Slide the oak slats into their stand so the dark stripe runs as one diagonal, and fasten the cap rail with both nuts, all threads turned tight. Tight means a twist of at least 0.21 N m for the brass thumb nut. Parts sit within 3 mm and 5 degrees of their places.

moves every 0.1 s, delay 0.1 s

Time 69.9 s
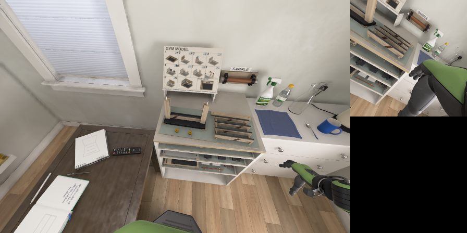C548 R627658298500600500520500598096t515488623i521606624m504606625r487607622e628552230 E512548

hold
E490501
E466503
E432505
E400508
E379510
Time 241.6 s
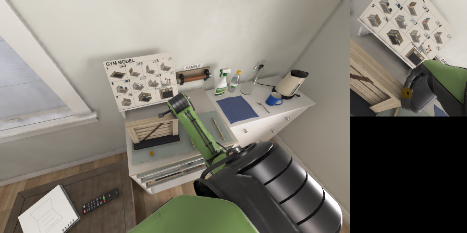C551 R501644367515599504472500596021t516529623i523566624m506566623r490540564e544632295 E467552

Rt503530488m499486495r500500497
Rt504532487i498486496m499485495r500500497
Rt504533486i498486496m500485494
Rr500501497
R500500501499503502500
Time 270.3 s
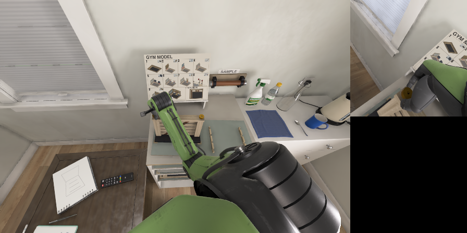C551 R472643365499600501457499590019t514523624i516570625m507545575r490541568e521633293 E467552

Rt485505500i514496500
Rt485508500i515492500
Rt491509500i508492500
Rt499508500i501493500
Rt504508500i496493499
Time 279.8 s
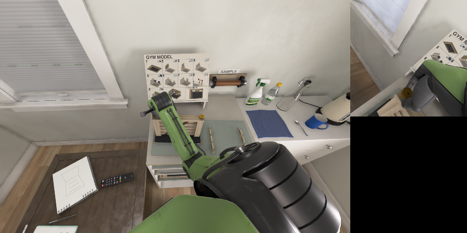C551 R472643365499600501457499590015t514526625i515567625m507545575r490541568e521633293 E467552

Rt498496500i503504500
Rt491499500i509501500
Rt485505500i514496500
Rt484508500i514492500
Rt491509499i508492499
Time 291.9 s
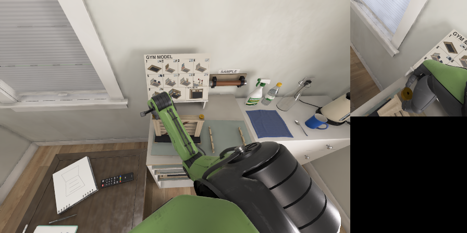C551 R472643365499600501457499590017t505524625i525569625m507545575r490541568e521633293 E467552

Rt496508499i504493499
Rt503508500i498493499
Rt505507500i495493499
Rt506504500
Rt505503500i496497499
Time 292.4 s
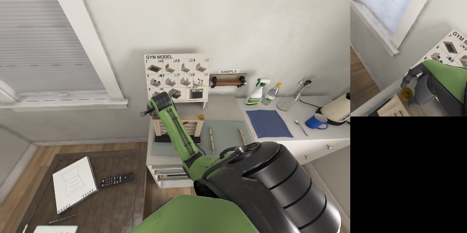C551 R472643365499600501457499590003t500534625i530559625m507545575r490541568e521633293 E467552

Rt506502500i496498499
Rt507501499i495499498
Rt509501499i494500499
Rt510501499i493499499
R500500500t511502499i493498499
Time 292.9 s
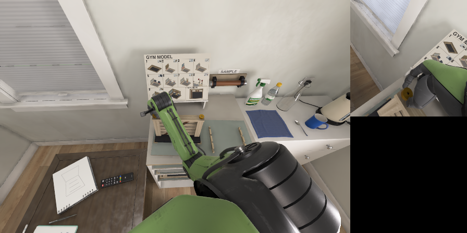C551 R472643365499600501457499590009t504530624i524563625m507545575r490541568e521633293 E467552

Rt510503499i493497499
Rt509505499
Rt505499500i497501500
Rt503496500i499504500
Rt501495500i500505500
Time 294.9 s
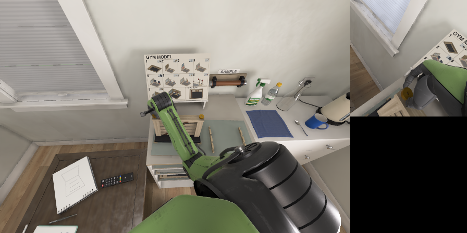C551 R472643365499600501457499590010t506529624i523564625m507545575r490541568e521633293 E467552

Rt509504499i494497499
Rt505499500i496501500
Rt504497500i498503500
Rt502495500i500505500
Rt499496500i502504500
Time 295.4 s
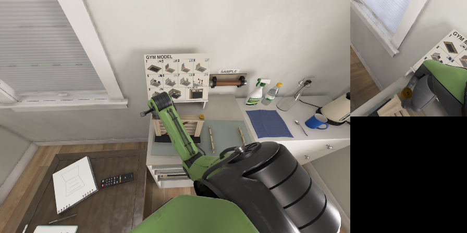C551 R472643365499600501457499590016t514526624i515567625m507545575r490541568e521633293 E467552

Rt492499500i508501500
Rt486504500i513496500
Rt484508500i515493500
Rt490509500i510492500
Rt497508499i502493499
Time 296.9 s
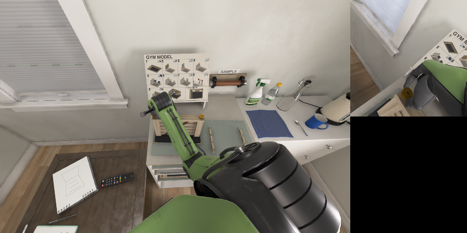C551 R472643365499600501457499590011t507529624i521564625m507545575r490541568e521633293 E467552

Ri496496499
Rt504498500i497502500
Rt503495500i499505500
Rt501495500i500505500
Rt495497500i505503500
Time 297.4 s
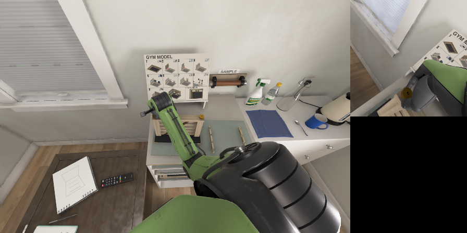C551 R472643365499600501457499590017t515525625i515568625m507545575r490541568e521633293 E467552

Rt488502500i511499500
Rt484507500i515494500
Rt487508500i513492500
Rt494508499i506492499
Rt502508499i499492499
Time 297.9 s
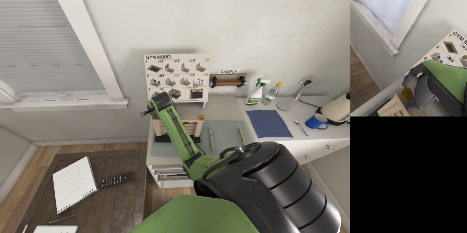C551 R472643365499600501457499590011t497529625i532564626m507545575r490541568e521633293 E467552

Rt505508499i495493498
Rt506504500i496495499
Ri497497499
Rt506502500i496498499
Rt507501500i495499499
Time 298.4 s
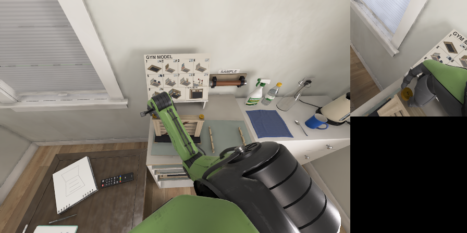C551 R472643365499600501457499590004t500533624i529560625m507545575r490541568e521633293 E467552

Rt509501500i494500499
Rt510501499i493499499
Rt511502499i493498499
Rt510503499i493497499
Rt509504499i495496499
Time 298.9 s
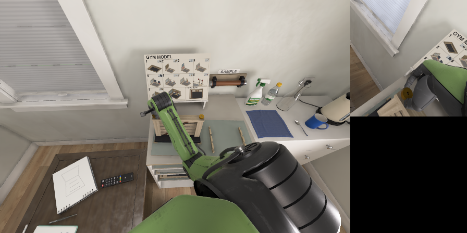C551 R472643365499600501457499590012t510528624i519565625m507545575r490541568e521633293 E467552

Rt505499500i496501500
Rt503497500i498504500
Rt502495500i500505500
Rt498497500i503504500
Rt491500500i509501500
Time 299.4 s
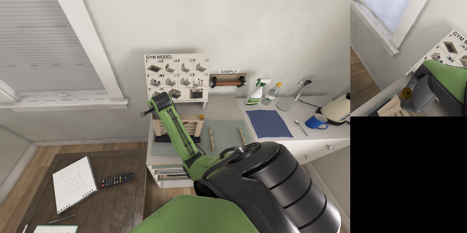C551 R472643365499600501457499590019t514523624i516570625m507545575r490541568e521633293 E467552

Rt485505500i514496500
Rt484508500i514492500
Rt491508499i509492499
Rt499508499i501492499
Rt505508500i497493499
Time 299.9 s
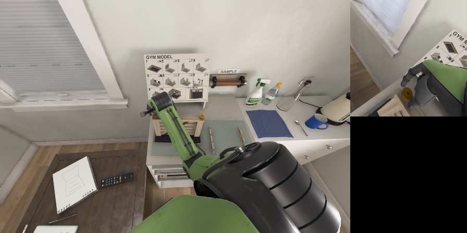C551 R472643365499600501457499590006t497532624i532562625m507545575r490541568e521633293 E467552

Rt506506500i495493499
Rt505503500i496497499
Rt505502500i496498499
Rt507501500i496499499
Rt509501499i495499499
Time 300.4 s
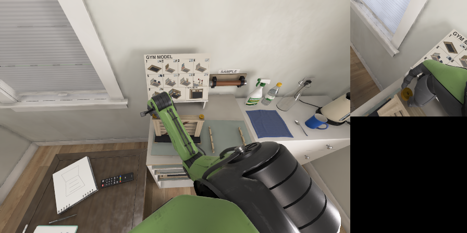C551 R472643365499600501457499590005t501533624i528560625m507545575r490541568e521633293 E467552

Rt510501499i494499499
Rt511501499i493499499
Rt510503499i492498499
Rt509504499
Rt508505499i496496499
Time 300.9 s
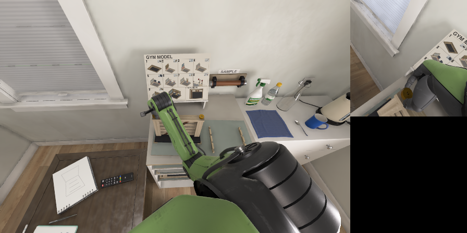C551 R472643365499600501457499590013t511527624i517566625m507545575r490541568e521633293 E467552

Rt504498500i498502500
Rt502495500i499505500
Rt500496500i501505500
Rt493498500i506502500
Rt487503500i512498500
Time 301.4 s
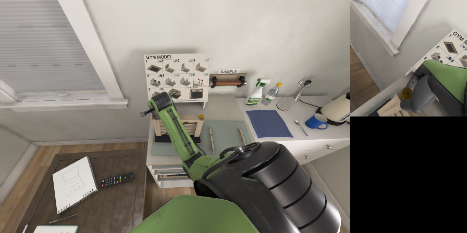C551 R472643365499600501457499590020t513523624i517570625m507545575r490541568e521633293 E467552

Rt484507500i515493500
Rt488509500i511492500
Rt496508499i504492499
Rt503508500i498493499
Rt506507500i495493499
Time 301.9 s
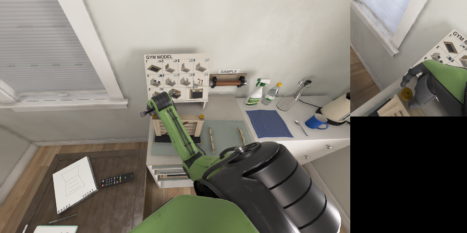C551 R472643365499600501457499590004t498533624i531560625m507545575r490541568e521633293 E467552

Rt506504500
Rt506503500i497497499
Rt506502500i496498499
Rt507501500i495499499
Rt509500499i494500499
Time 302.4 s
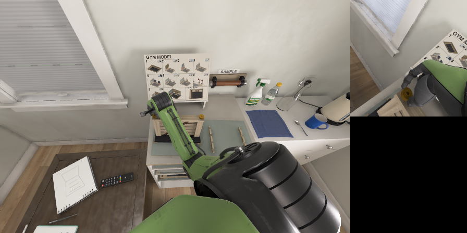C551 R472643365499600501457499590006t501532625i527561625m507545575r490541568e521633293 E467552

Rt510501499i493499499
Rt511502499i493498499
Rt510503499i493497499
Rt509505499
Rt505499500i497501500
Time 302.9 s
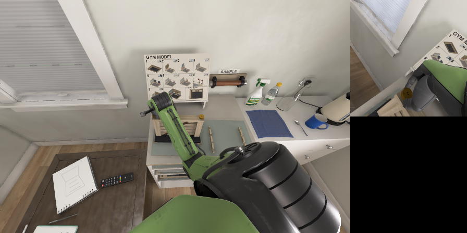C551 R472643365499600501457499590013t512527624i516566626m507545575r490541568e521633293 E467552

Rt503496500i499504500
Rt501495500i500505500
Rt496497499i504503499
Rt489501500i510500500
Rt484506500i514495500
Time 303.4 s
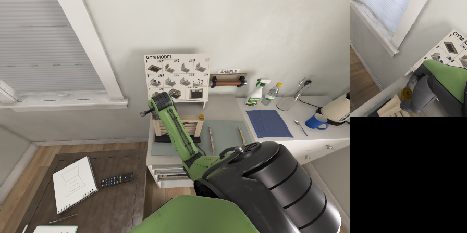C551 R472643365499600501457499590019t510523624i520570625m507545575r490541568e521633293 E467552

Rt485508500i513492500
Rt493508499i507492499
Rt500508500i500493499
Rt505508500i496493499
Rt506505500i495495499
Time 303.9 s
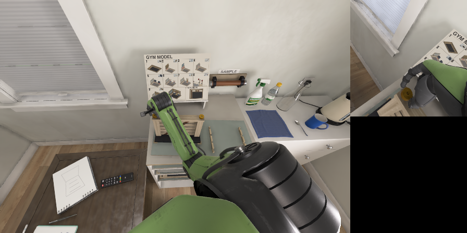C551 R472643365499600501457499590003t499534624i530559625m507545575r490541568e521633293 E467552

Rt506503500
Rt506502500i497498499
Rt507501500i496499499
Rt508501499i494500499
Rt509501499i493500499
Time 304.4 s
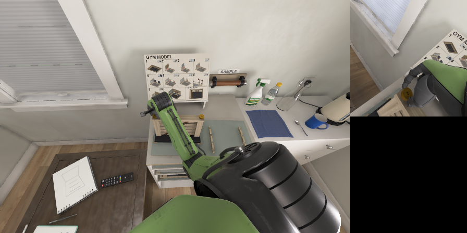C551 R472643365499600501457499590007t503532624i526562625m507545575r490541568e521633293 E467552

Rt510501499i493499499
Rt510503499i493497499
Rt510504499
Rt506499500i496501500
Rt504497500i498503500
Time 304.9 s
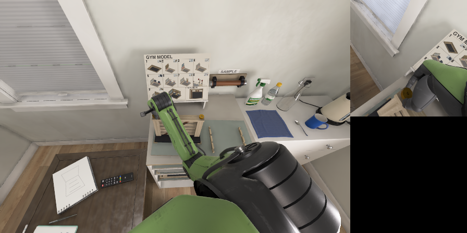C551 R472643365499600501457499590013t513527624i516566625m507545575r490541568e521633293 E467552

Rt502495500i499505500
Rt499496500i502504500
Rt492499500i508501500
Rt486504500i514497500
Rt484508500i515493500
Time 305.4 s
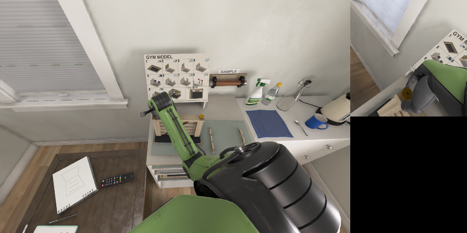C551 R472643365499600501457499590018t507524624i523569625m507545575r490541568e521633293 E467552

Rt490509500i510492500
Rt497508499i502492499
Rt504508500i497492499
Rt506507500i495493499
Rt505504500i496496499
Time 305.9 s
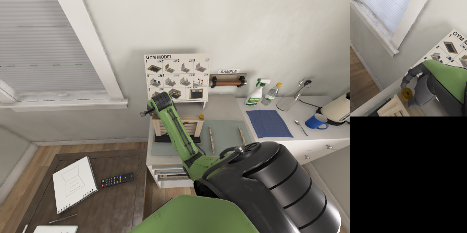C551 R472643365499600501457499590003t499534624i530558625m507545575r490541568e521633293 E467552

Rt505502500i496498499
Rt507501500i496499499
R500501500t508501500i495499499
Rt510501499i494500499
Rt510502499i493499499
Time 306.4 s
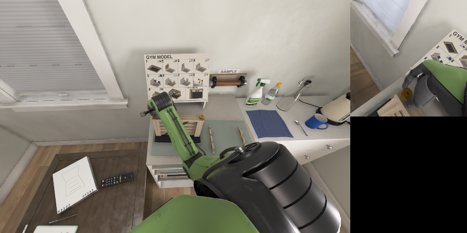C551 R472643365499600501457499590008t504531624i525563625m507545575r490541568e521633293 E467552

Rt511502499i493498499
Rt510503499i494497499
Ri495496499
Rt504498500i497502500
Rt502495500i498505500
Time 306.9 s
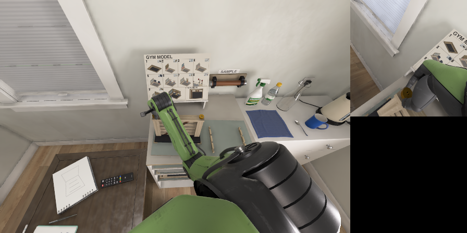C551 R472643365499600501457499590013t514527624i515566625m507545575r490541568e521633293 E467552

Ri501505500
Rt495497500i505503500
Rt488502500i511498500
Rt484506500i515494500
Rt486508500i513492500
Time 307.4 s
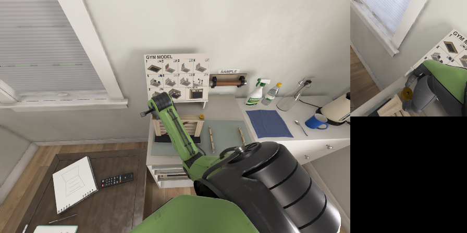C551 R472643365499600501457499590017t504525625i526568626m507545575r490541568e521633293 E467552

Rt494508499i506492499
Rt502508500i499493499
Rt506508500i495493499
Rt506505500
Rt505503500i497497499
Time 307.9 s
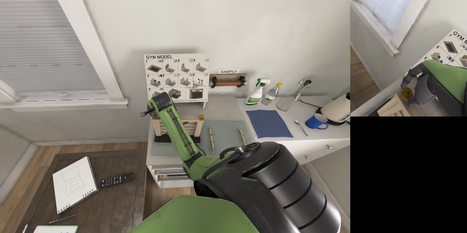C551 R472643365499600501457499590003t500534625i530559625m507545575r490541568e521633293 E467552

Ri497498499
Rt506502500i496498499
Rt507501500i495499499
Rt508501499i495499499
Rt508502499i495498499
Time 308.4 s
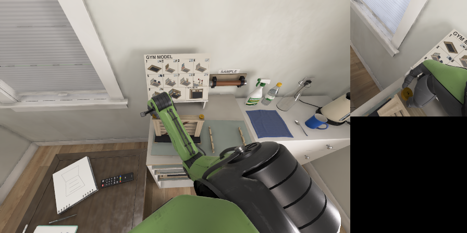C551 R472643365499600501457499590008t503531625i525562625m507545575r490541568e521633293 E467552

Rt508503499i496498499
Rt507503499i496497498
Rt503499500i498502500
Rt501497500i500504500
Rt499495500i501505500
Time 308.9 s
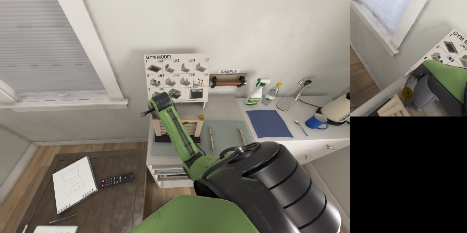C551 R472643365499600501457499590013t508527624i521566625m507545575r490541568e521633293 E467552

Rt498497500i503503500
Rt494500500i506499500
Rt491504500i509495500
Rt490507500i509494500
Rt495507500i505494500
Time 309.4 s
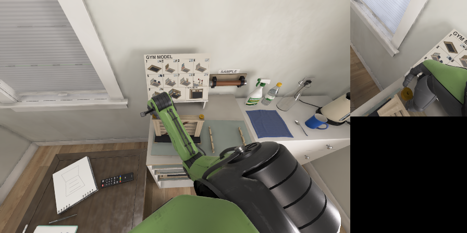C551 R472643365499600501457499590013t499527625i531565625m507545575r490541568e521633293 E467552

Rt501507500i500494499
Rt505507500i496493499
Rt506507500i495493499
Rt505504500i497496500
Rt504503500i497497499
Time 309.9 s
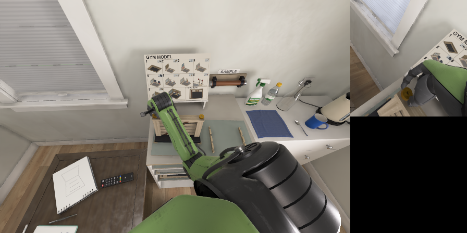C551 R472643365499600501457499590003t500534625i529559625m507545575r490541568e521633293 E467552

hold
Rt504502500i497498499
Rt505502500
hold
Ri498498499
hold
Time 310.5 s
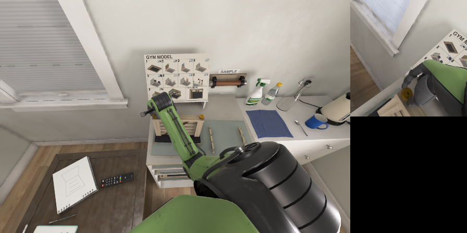C551 R472643365499600501457499590005t501532625i528560625m507545575r490541568e521633293 E467552

Rt505503500
Rt499499500i501502500
Rt497497500i503504500
hold
Rt497498500i503502500
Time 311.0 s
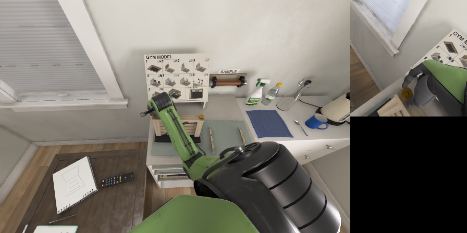C551 R472643365499600501457499590009t500530625i529563625m507545575r490541568e521633293 E467552

Rt498501500i503499500
Rt498502500i503498500
Rt499503500i501497500
Rt501504499i499496499
Rt504506499i496495499
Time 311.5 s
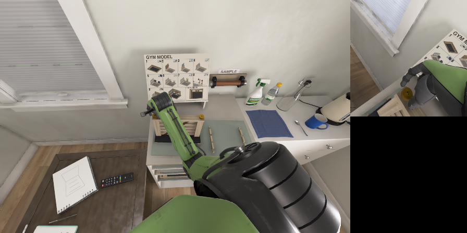C551 R472643365499600501457499590007t497531625i533562625m507545575r490541568e521633293 E467552

Rt506506500i495494499
Rt506503500
hold
Ri498497499
hold
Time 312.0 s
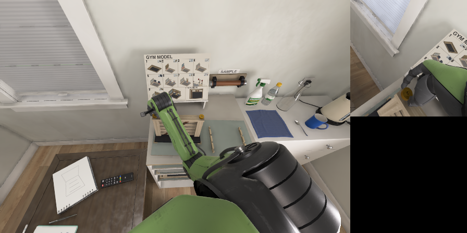C551 R472643365499600501457499590003t500534624i529559625m507545575r490541568e521633293 E467552

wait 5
Rt503503500
Rt501500500i501500499
Rt497497500i503503500
Rt497496500i503504500
Rt502494500i499506500
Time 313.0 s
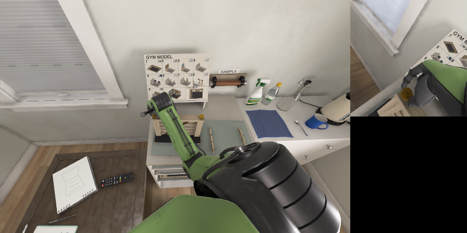C551 R472643365499600501457499590005t498533624i531561625m507545575r490541568e521633293 E467552

Rt509492500i492508500
Rt514492500i486508500
Rt514494500i487505500
Rt499501500i500499500
Rt504499500i497500500m499499499r500499499
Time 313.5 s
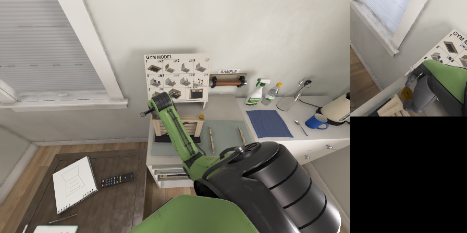C551 R472643365499600501457499590020t512523624i517571625m507545575r490541568e521633293 E467552

Ri497501501r500499498
Rt506506500i495501500
Rt502505500i498497500
Ri499495500
Rt500499500
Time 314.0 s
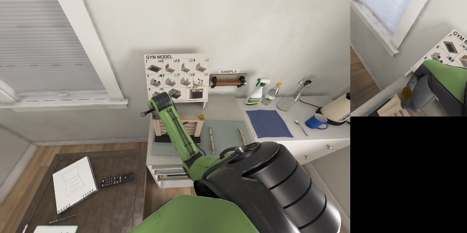C551 R472643365499600501457499590015t515527625i515569625m506544574r490540566e521633293 E467552

Ri500496500
Rt500503499i500498499
Rt501506499i501496499m500500498r500500498
Rm500500497r500500497
Rr500500497
Rt500504499i500496499m500500497r500500497
